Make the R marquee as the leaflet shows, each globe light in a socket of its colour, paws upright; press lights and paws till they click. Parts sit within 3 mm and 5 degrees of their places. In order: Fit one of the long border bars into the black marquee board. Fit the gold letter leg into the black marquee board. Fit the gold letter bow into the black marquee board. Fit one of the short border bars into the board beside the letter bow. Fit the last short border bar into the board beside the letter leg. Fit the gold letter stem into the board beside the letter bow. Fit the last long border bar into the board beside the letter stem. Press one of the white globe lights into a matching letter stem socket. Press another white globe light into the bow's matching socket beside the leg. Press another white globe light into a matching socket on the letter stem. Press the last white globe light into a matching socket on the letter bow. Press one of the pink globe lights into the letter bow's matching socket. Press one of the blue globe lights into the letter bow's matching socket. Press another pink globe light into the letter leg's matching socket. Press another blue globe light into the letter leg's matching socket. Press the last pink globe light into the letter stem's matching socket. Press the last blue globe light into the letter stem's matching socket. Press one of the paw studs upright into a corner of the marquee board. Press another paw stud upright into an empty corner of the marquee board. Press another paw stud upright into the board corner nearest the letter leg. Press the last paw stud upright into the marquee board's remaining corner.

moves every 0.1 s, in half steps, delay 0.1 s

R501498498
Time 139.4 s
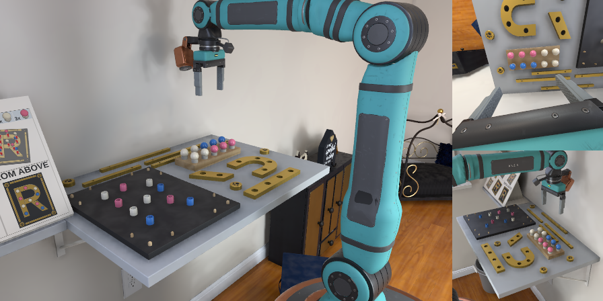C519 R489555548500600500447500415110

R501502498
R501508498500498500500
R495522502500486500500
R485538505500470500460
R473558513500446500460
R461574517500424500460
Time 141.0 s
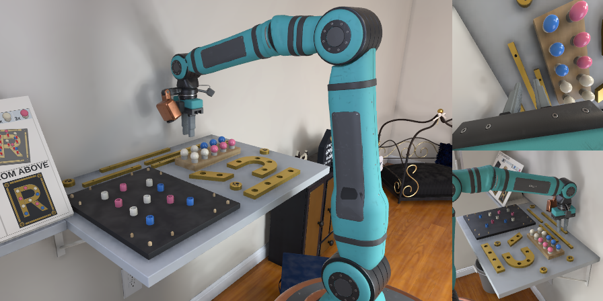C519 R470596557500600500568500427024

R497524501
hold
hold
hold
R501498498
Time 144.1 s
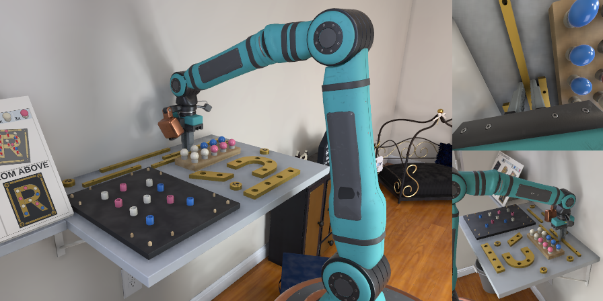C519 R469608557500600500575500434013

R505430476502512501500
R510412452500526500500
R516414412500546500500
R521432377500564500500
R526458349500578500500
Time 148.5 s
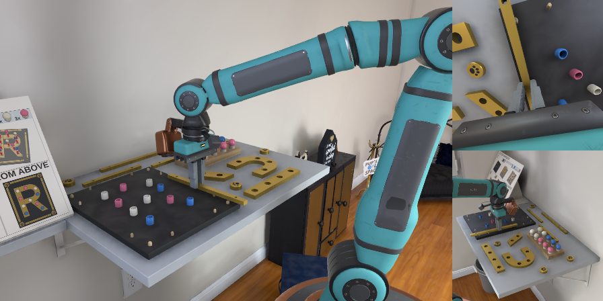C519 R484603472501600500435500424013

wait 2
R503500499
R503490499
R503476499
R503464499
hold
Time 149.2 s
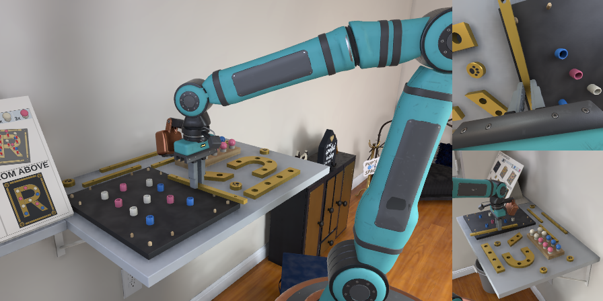C519 R484602472501600500435500424013

hold
R500496500
R500502500
hold
hold
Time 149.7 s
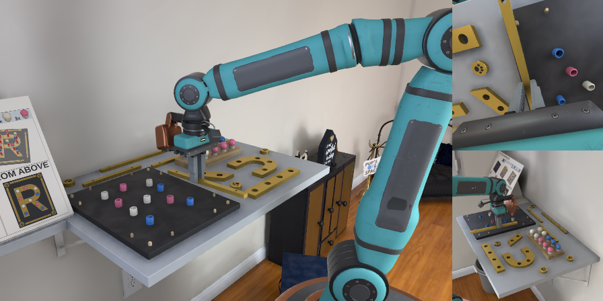C519 R484599472501600500435500424013

hold
hold
R503506499502502501500
R503512499
R503512499
R502508501499502502500
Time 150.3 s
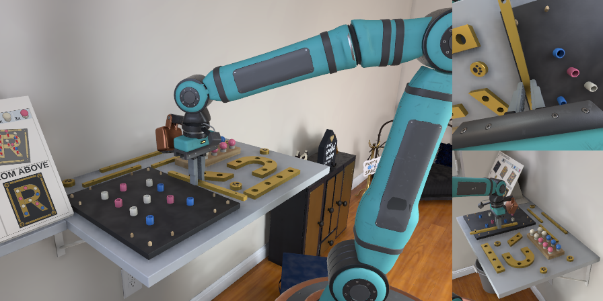C519 R484601472500600501434501425013

hold
hold
R503498499500500500500
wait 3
R500502500
R500506500
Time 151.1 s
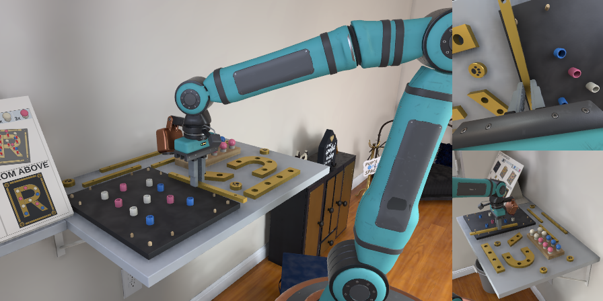C519 R484602472500600500434500425013

R501510498
R503510499
R503510499
R503508499
hold
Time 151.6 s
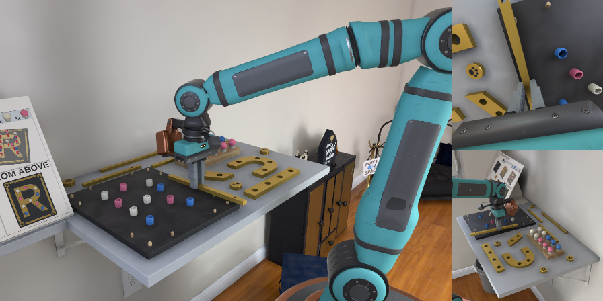C519 R484603472500600500434500425013

hold
R503500499
R503490499
R502476501
R502466501
R502470501
hold
R501496498
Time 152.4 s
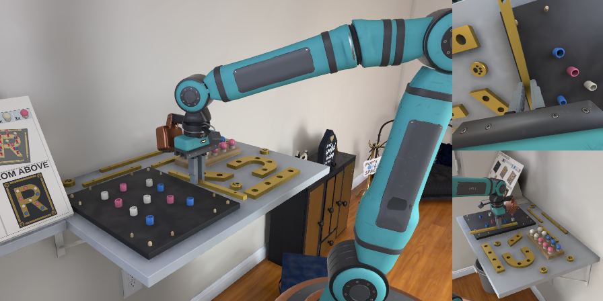C519 R484599472500600500434500425013

R501502498
hold
hold
hold
R502506501
R502512501
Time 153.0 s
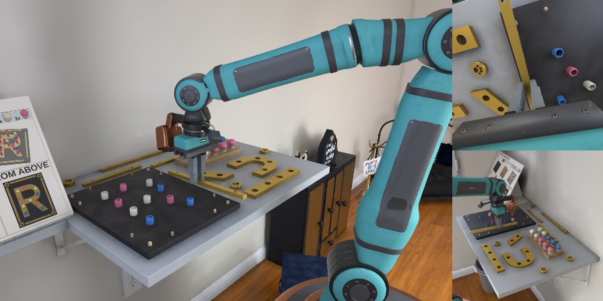C519 R484599472500600500434500425013

R502514501
hold
hold
hold
hold
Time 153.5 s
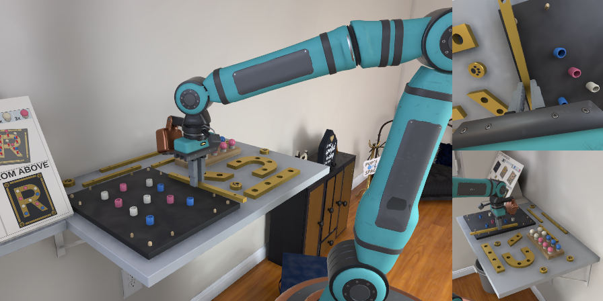C519 R484602472500600500434500425013

R503502499
R503506499
R503508499
R503510499
R503510499
R503508499
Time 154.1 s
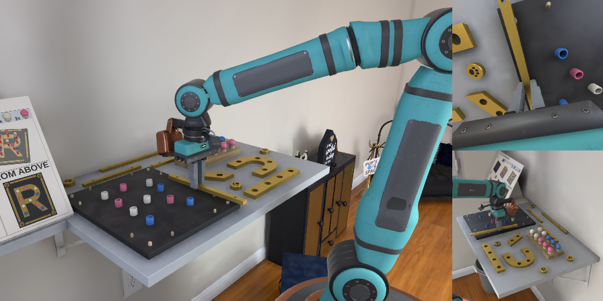C519 R484603472500600500434500425013

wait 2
R502500501
R502490501
R503478499
R503466499
R503470499
hold
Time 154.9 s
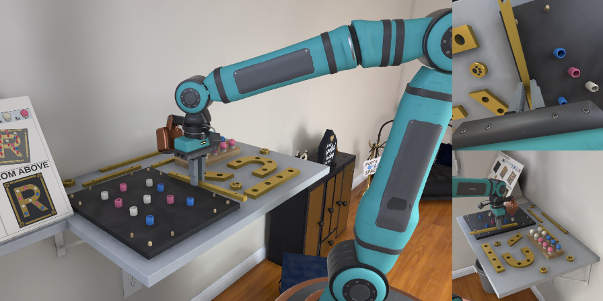C519 R484600472500600500434500425013

R500496500
R500502500
hold
hold
hold
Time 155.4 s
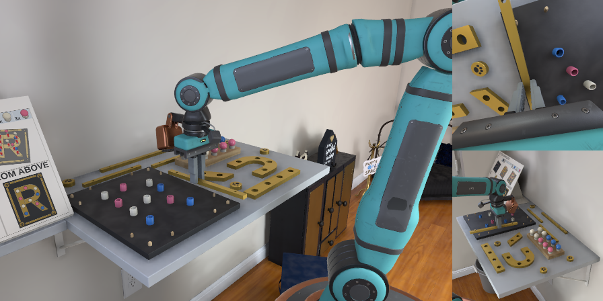C519 R484600472500600500434500425013

R503506499
R503512499
R503514499
hold
hold
hold
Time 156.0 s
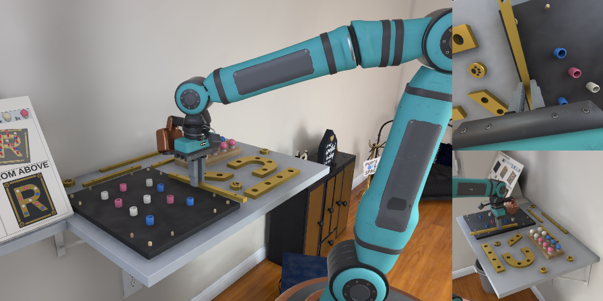C519 R484602472500600500434500425013

hold
R500502500500498500500
R500506500
R501510498
R503510499
R503510499
R503510499
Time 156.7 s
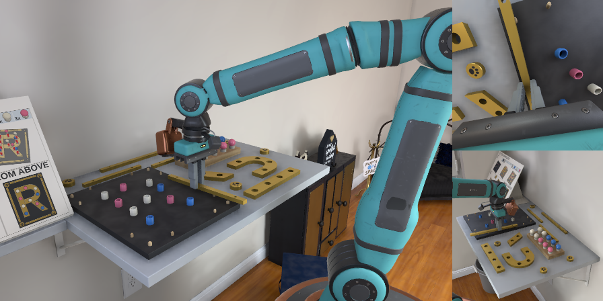C519 R484603472500600500434500425013

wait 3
R502500501
R502490501
R502478501
R503466499
R503470499
hold
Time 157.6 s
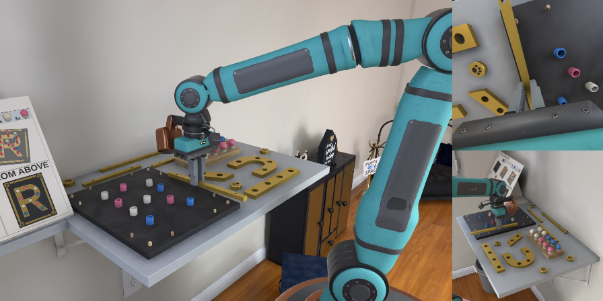C519 R484600472500600500434500425013

R500496500
R501502498
hold
hold
hold
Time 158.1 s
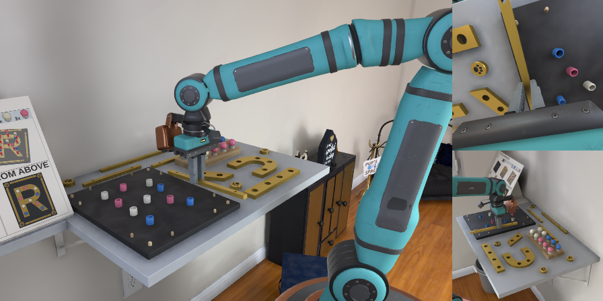C519 R484600472500600500434500425013

R502506501
R502514501
R502514501500502500500
hold
hold
hold
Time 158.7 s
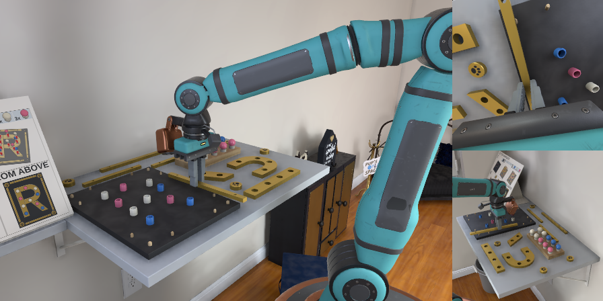C519 R484602472500600500434500425013

hold
R503502499
R503506499
R503510499
R502510501
R502510501
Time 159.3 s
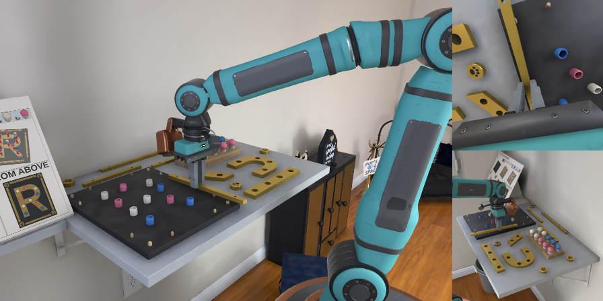C519 R484603472500600500434500425013

R502510501
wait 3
R502502501
R502492501
R502478501
R503466499
hold
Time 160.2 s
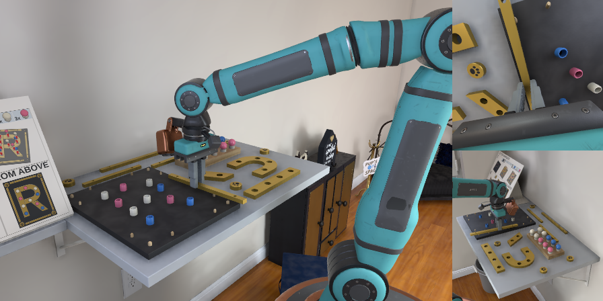C519 R484602473500600500434500425013

hold
R500496500
R500502500
hold
hold
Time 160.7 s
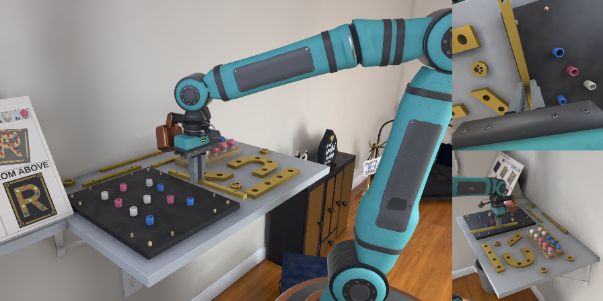C519 R484600472500600500434500425013

hold
hold
R503506499
R503512499
R503514499
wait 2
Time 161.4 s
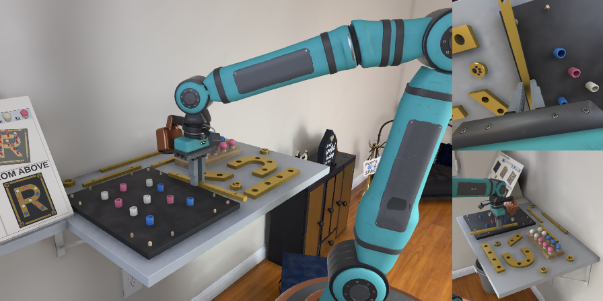C519 R484601472500600500434500425013

hold
hold
R500502500
R500504500
R500508500
R503510499
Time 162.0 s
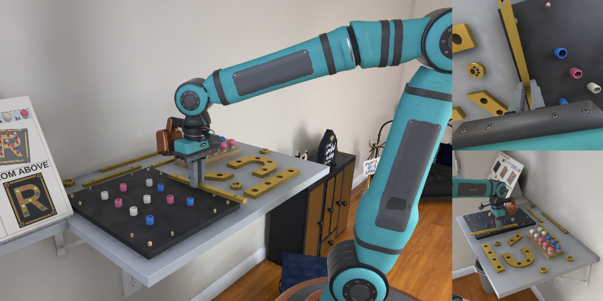C519 R484603472500600500434500425013

R503510499
R503510499
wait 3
R503502499
R503492499
R503478499
R503466499
hold
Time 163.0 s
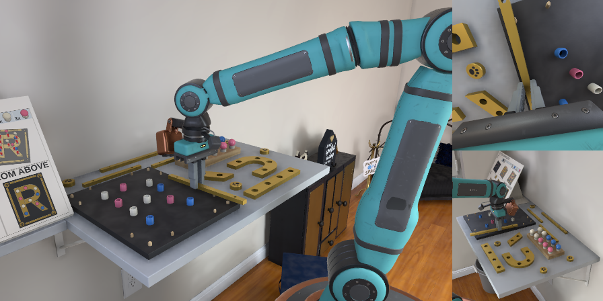C519 R484603472500600500434500425013

hold
R500496500
R500502500
hold
hold
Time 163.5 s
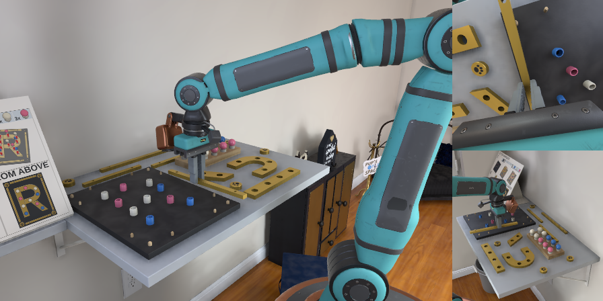C519 R484599472500600500434500425013

hold
hold
R503506499
R503512499
R503514499
hold
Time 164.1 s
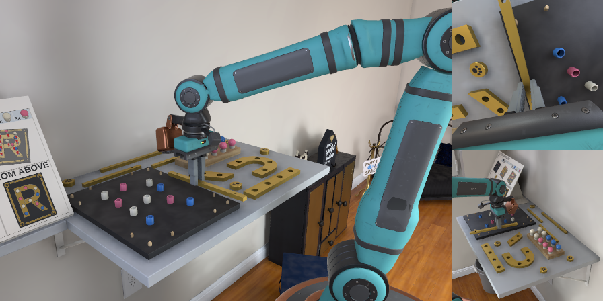C519 R484601472500600500434500425013

hold
hold
R502498501
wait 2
R502502501
R502504501500498500500
R503508499
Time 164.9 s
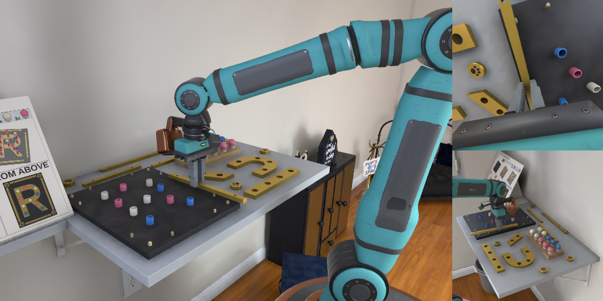C519 R484602473500600500434500425013

R503510499
R503510499
R501510498
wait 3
R503498499
R502488501
R500476500
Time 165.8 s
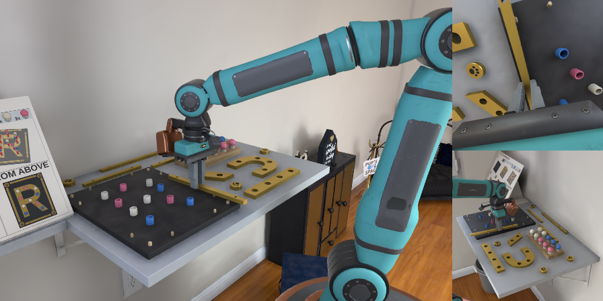C519 R484603472500600500434500425013

R497468503501500503500
R489474511503500503500
R477486521505500504500
R462496534
R451500543503500503500
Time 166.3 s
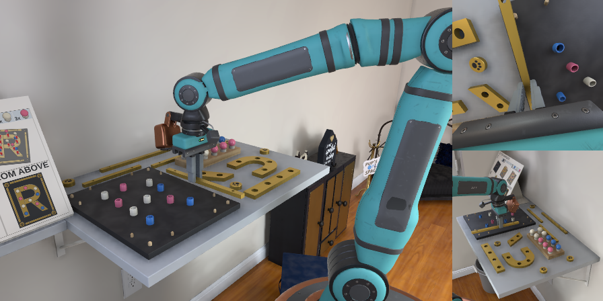C519 R481599475499600502434500425013

R448502548
R452502545
R462500534501500503500
R476500523
R487496512
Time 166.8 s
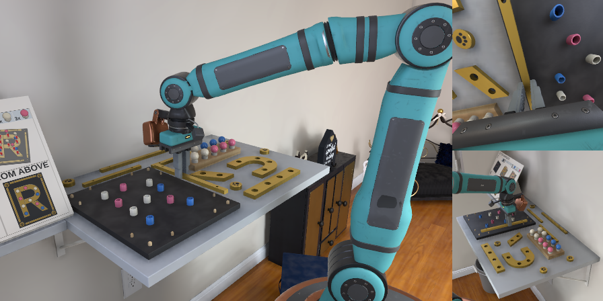C519 R472600483498600502434500425013

hold
R499498502
hold
hold
R503506499
R501512498
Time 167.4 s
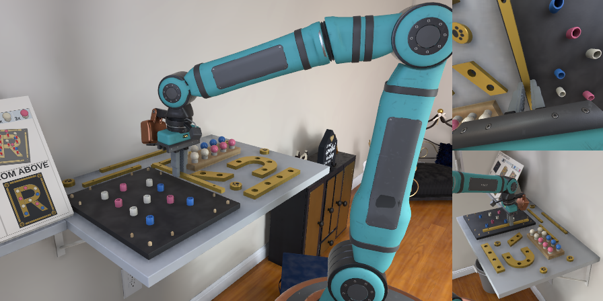C519 R471600484497600503434500425013

R501514498500498500500
R501512498
R503510499
R502510501
R502510501
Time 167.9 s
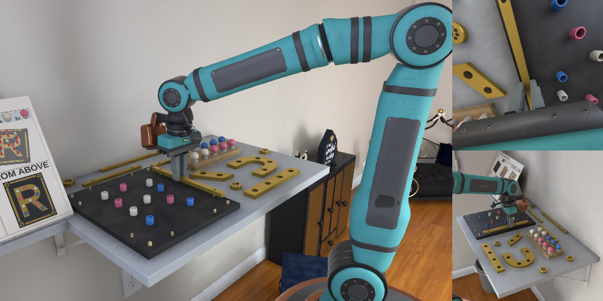C519 R471603484497600503435500424013

R502510501
hold
R503502499
hold
hold
R503500499500500500510
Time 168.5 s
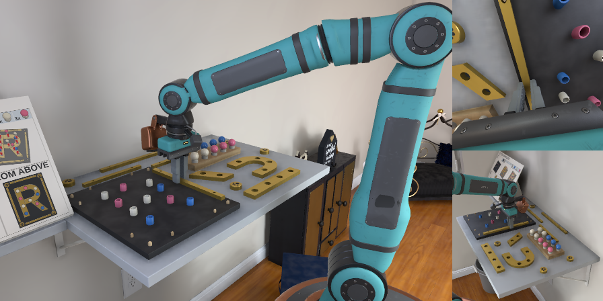C519 R470604484497600503435500424013

R503500499500500500509
hold
hold
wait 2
R506480502500498500500
R511462509500492500500
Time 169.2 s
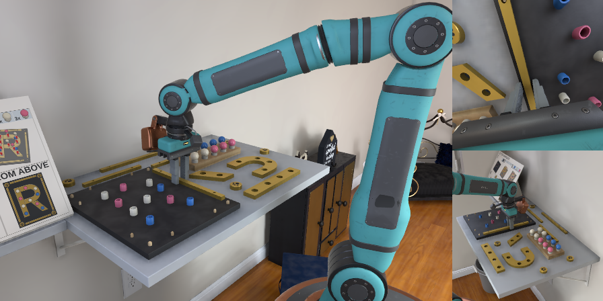C519 R471605484497600503435500424022

R536440528499478497500
R563430547497460497526
R592442567498442495500
R607466577498432495500
R595504568498440495500
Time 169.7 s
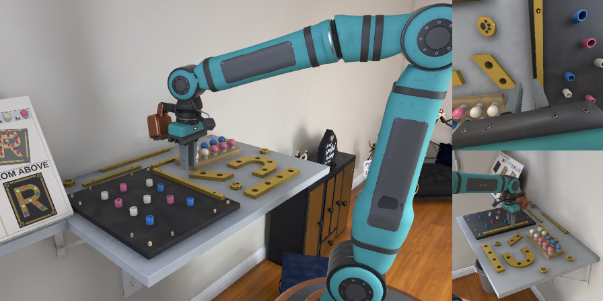C519 R478595490498600501449500414022

R572532552500454496500
R542544530499472497500
R522542515501486498500
R509528504
hold
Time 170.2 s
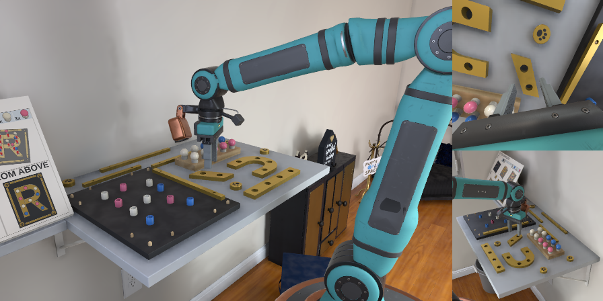C519 R492599500500600500478499403048

hold
hold
hold
R502510501
R500522500
R500534500
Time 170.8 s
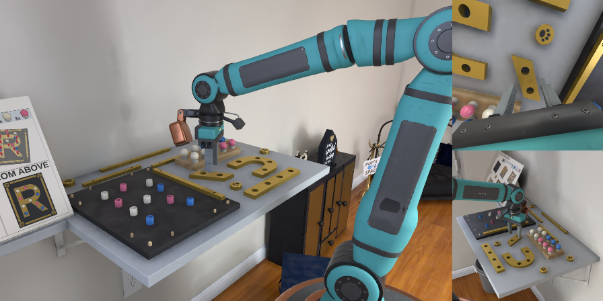C519 R492601500500600500478500402048

R501534498
R503528499
R503520499
hold
hold
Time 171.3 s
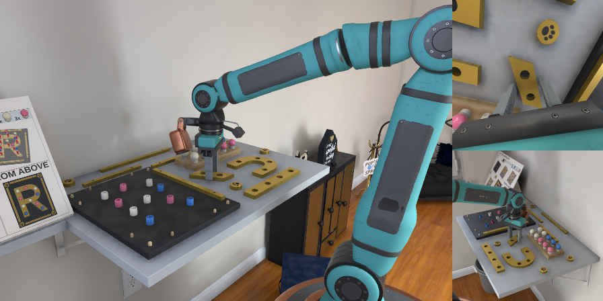C519 R492608500500600500478500402048

hold
R501498498500500500460
R501498498500500500460
R501498498500500500460
R502498501500500500490
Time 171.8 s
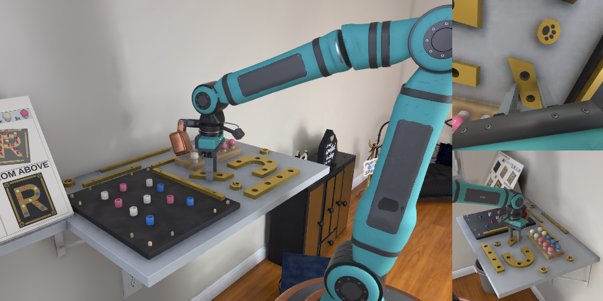C519 R492608500500600500478500402037

R502498501500500500490
R502498501500500500490
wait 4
R501482496
R499464491
R491440468
R481428441
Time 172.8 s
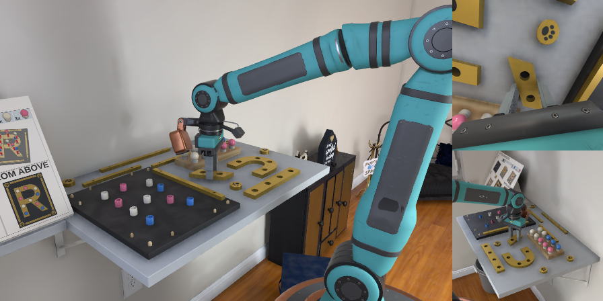C519 R492607500500600500478500402037

R466436402500498500500
R455456372
R448478350
R446492340497496501500
R447496343
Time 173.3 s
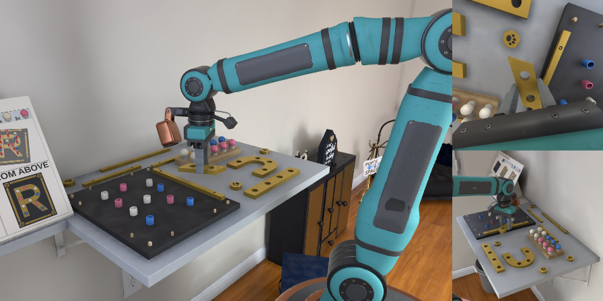C519 R485596482500600501479501402037

R451500353497496501500
R462502386
R474506420
R486508455
R494508478
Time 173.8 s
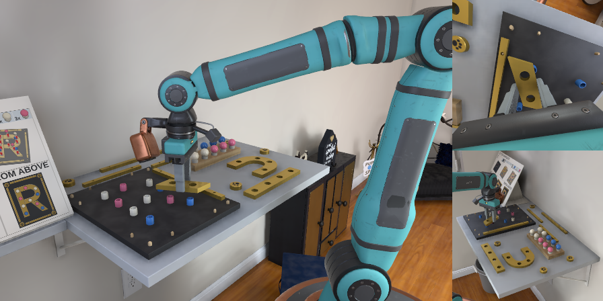C519 R476596455500600501481501402037

hold
hold
R502500501
hold
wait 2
R503506499
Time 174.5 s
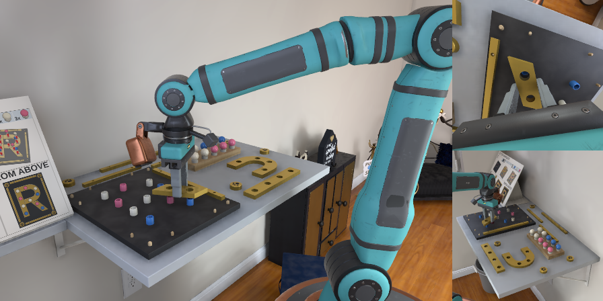C519 R475598453500600500481500402037

R503512499
R503516499
R502514501
R502514501
R502516501
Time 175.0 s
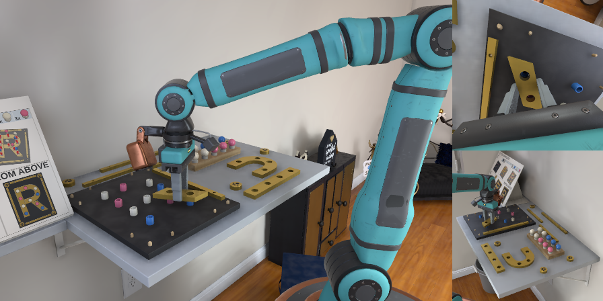C519 R475600453500600500481500402037

R502516501
R502516501
R503514499
R503510499
hold
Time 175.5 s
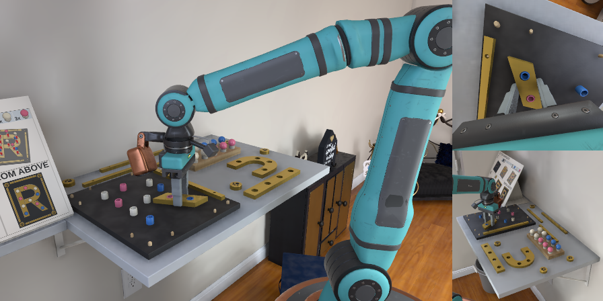C519 R475604453500600500481500402037

hold
R502500501
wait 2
R500500500500500500510
R500500500500500500509
hold
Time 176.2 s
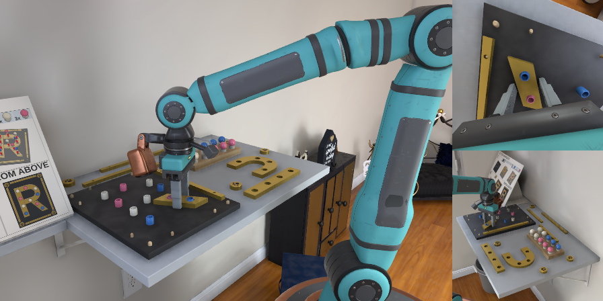C519 R475605453500600500481500402047

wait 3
R503488499
R504476501500498500500
R510462513500494500500
R519456529500488500503
R537462564500474500500
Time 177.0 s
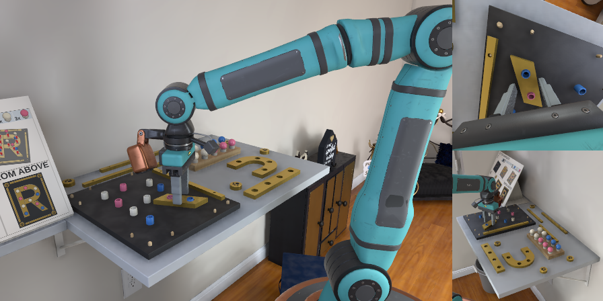C519 R475601454500600500482500402046

R554472597500462500500
R568486626500450500500
R577494641502444501500
R580498649502440501500
R583498652502438501500
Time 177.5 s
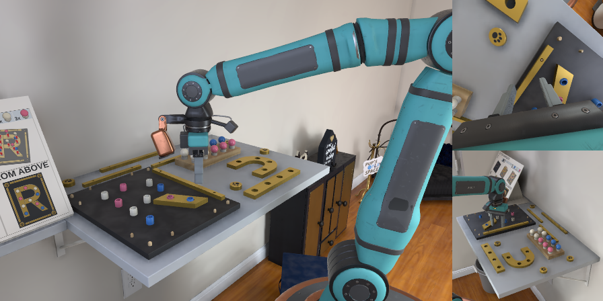C519 R486597475500600499511499401049

R583498654502438501500
R584498655503438499500
R584500655503438499500
R583500652503440499500
R580502644503442499500
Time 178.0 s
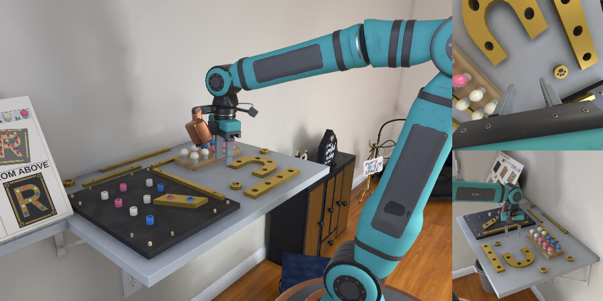C519 R502597505499600499551500414049

R573504630503448499500
R555510600503460497500
R536516566503474497500
R519520533
R509518514503494499500
